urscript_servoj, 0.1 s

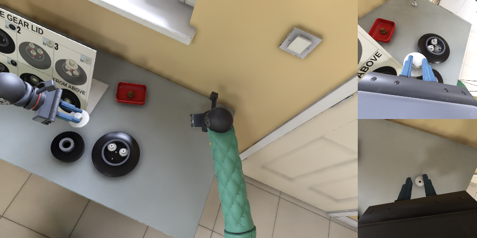R joints 71 30 -60 87 -110 82 4, 940 -81 53, 31 31 -90, 71 -70 0, 29. L joints 75 77 -69 132 -88 48 -1, 636 245 129, 42 -63 -66, -83 -56 0, 24. Torso joints 453. Camera 471 -118 905, 44 10 -89, 57 -80 18
servoj([1.2350, 0.5317, -1.0456, 1.5270, -1.9279, 1.4320, 0.0690]) # right
rq_move(188) # right
servoj([1.3048, 1.3353, -1.2110, 2.3120, -1.5404, 0.8299, -0.0203]) # left
rq_move(199) # left
set_torso([0.453])

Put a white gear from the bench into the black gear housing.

servoj([1.2328, 0.5332, -1.0487, 1.5274, -1.9329, 1.4298, 0.0686]) # right
rq_move(254) # left
